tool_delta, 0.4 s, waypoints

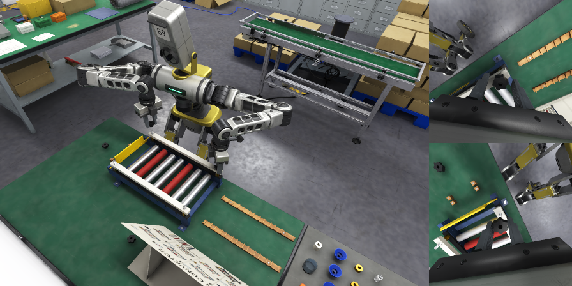R -251 812 916, -1 100 0, 74 0 67, 29. L 57 855 710, 0 100 0, 18 0 -98, 48. Base. Camera 997, 3 71 70, 100 -5 0

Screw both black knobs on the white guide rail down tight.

R499499518499499500471 L500500500 B500500500
